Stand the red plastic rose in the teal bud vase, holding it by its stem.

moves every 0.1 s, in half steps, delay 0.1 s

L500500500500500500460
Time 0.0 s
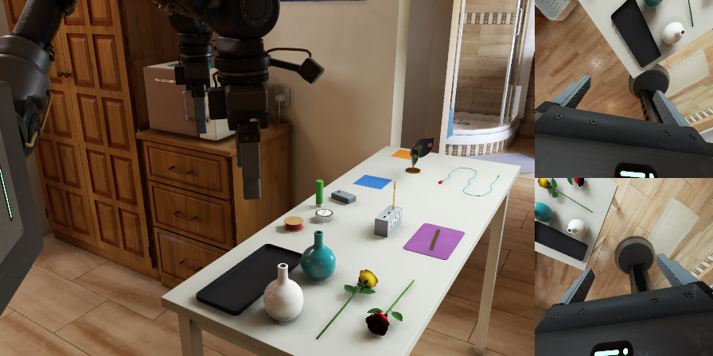C521 R491561404500600500512500401110e451473348 L464567501500600500512500401110e402485513

L500508502497504492460
L499520506493512477460
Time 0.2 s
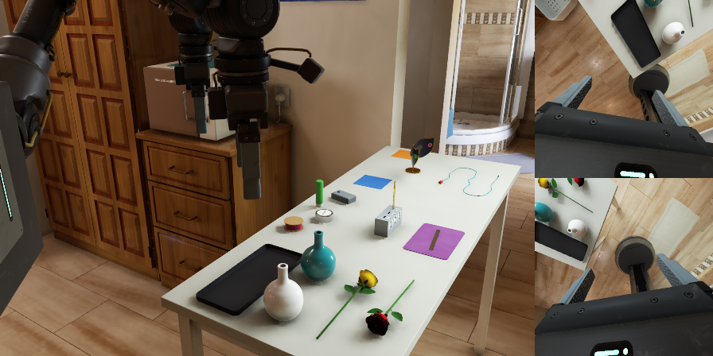C521 R491561404500600500512500401110e451473348 L464567501502600499510499401092e401487515

L497532510489520464460
L498542512486526452462
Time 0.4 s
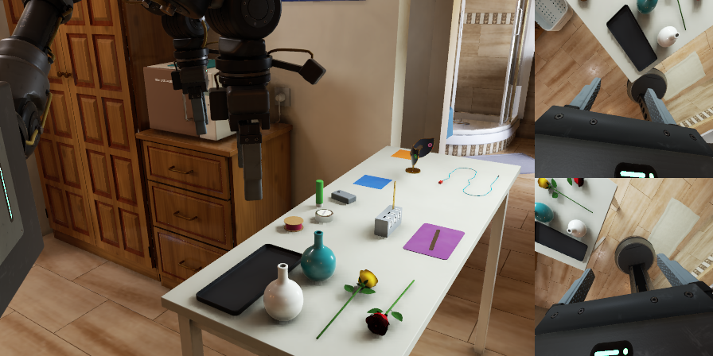C521 R492561404500600500512500401110e451473348 L464570501515599494503494400063e393495522

L503538506489524458500
L506522501495514475500
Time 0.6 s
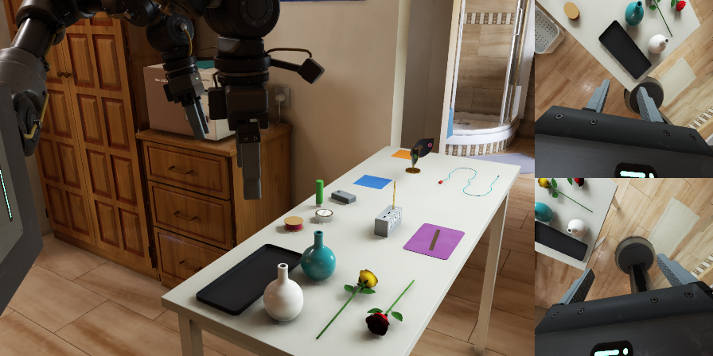C521 R491560404500600500512500401110e451473348 L464575503531594488492490401039e384510531

L506510497500506488500
L505506493501504492500
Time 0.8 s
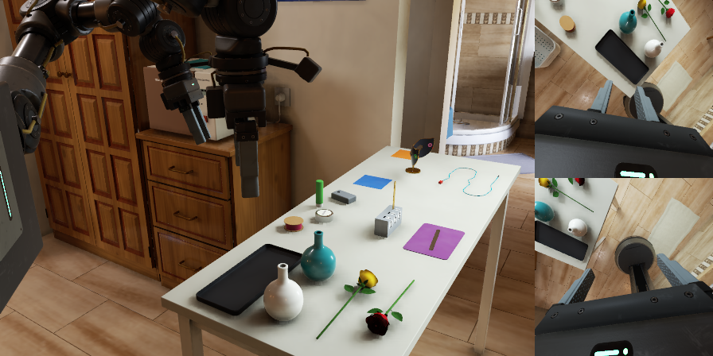C521 R491561405500600500512500401110e451473348 L464576503535593486489489401039e382515533

L503506496501504494500
L500508502501506492500
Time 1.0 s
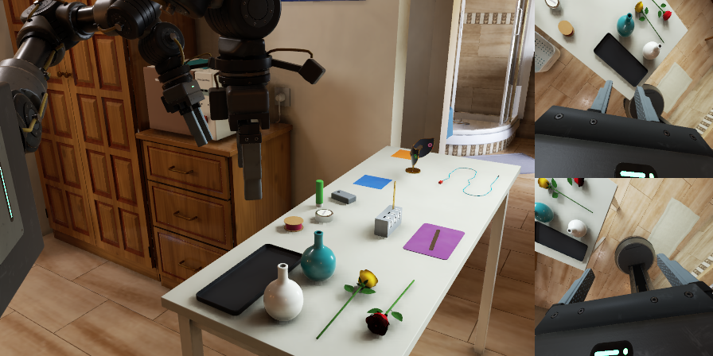C521 R492561403500600500511500401110e451473348 L465577502537592486487490401039e381518534

L501508504499506492500
L502508502499504492500
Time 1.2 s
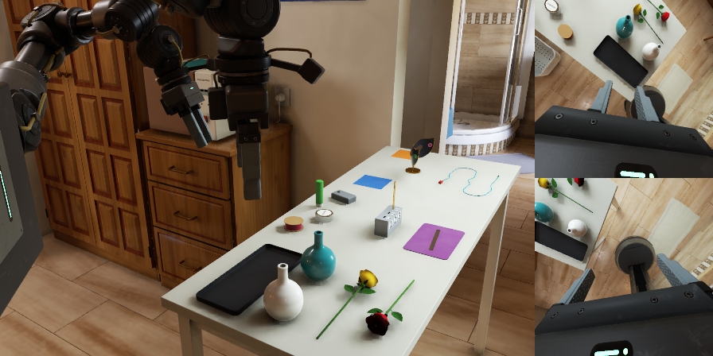C521 R491561404500600500512500401110e451473348 L465578502540590485484490402039e381522535

L502508500501504492500e498552514
L504506497501506492500e506558515
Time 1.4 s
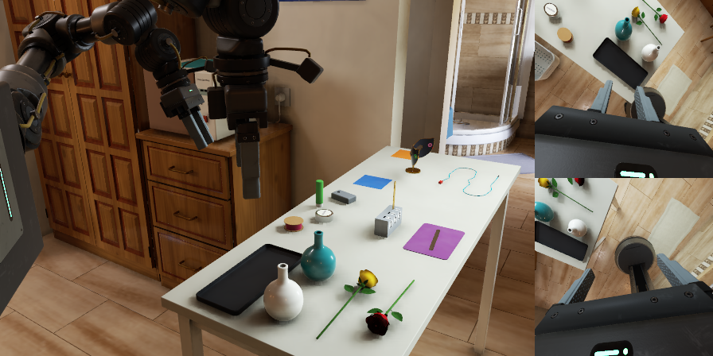C521 R491561404500600500512500401110e451473348 L465579503542589484482491402039e380527536

L502506500499504492500e500556512
L497508506499502492500e495556509
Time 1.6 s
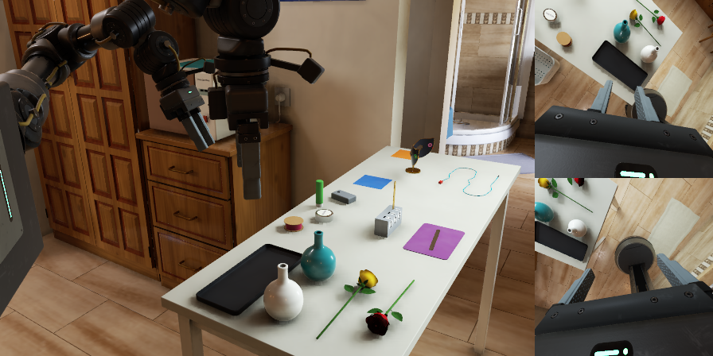C521 R491560404500600500512500401110e451473348 L466579502545588483480491402039e380533538

L499510504499504492500e497548506
L507510495501508490500e493532505
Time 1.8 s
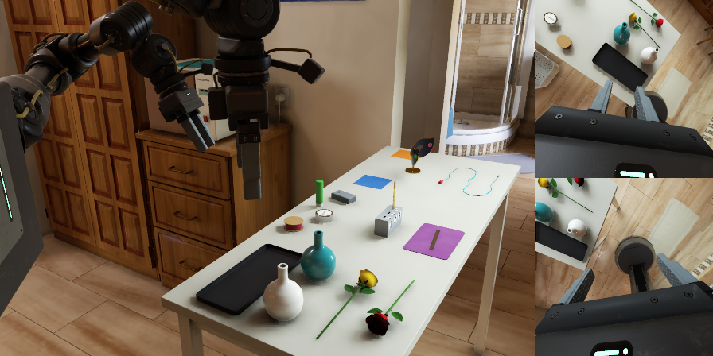C521 R491561404500600500512500401110e451473348 L465580503547586482479491403039e380539539

L517520490505516478500e455488492
L523532491508522469500e428456482
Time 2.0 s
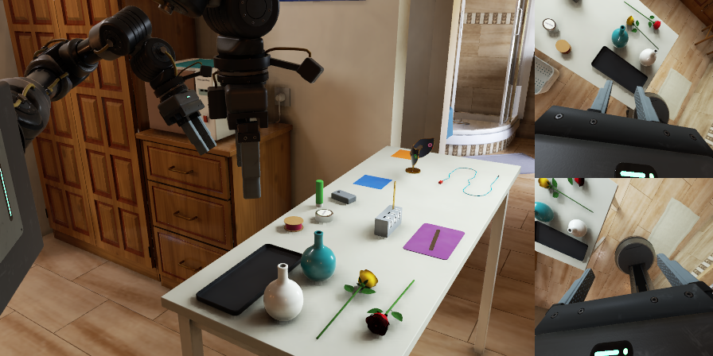C521 R491561404500600500512500401110e451473348 L468582502552583481473495404039e376539538

L527538494511524463500e436464483
L542546487518530458500
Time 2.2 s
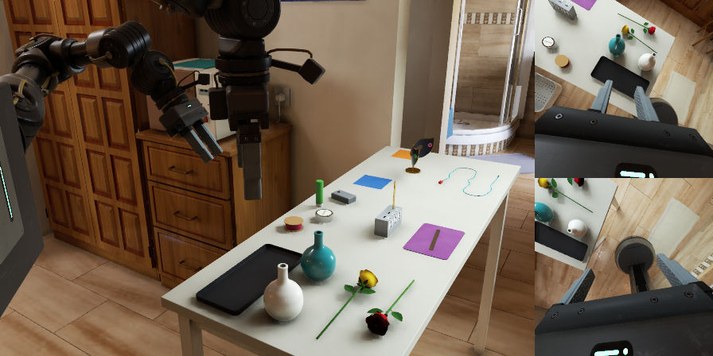C521 R491560404500600500512500401110e451473348 L470586501561577479464502407039e370535537

L561556480526536457500
L574558474535536464500
